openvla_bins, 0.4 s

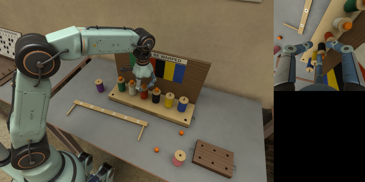R 31 -26 771, 4 66 75, 43 -69 59, 41, tips 0 -28 147, 24 14 147, -25 14 146. Base. Camera 753, -4 -66 -75

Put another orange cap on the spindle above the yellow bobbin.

127 135 122 128 128 128 73 128 128 128 128 128 128 128 128 128 128 128 128
